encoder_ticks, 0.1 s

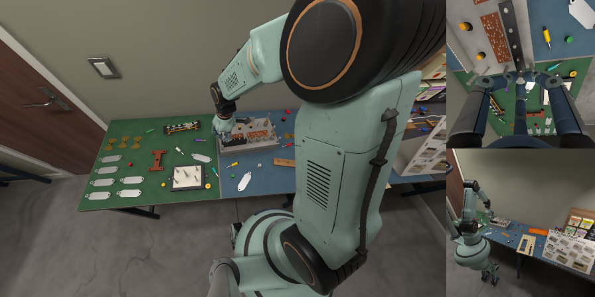R joints -22 23 113 -3 38 -119, 421 166 149, 2 1 -100, -79 61 -1, 11, tips 0 -13 146, 11 6 146, -12 7 146. Torso joints 318. Base. Head -5 60. Camera 35 204 713, 50 -4 -87, -9 -100 0
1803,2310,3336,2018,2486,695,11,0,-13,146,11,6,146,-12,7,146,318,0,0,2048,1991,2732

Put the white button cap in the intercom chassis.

1805,2328,3342,2016,2462,695,0,0,-1,139,-4,-2,136,3,-2,136,318,0,0,2048,1989,2730
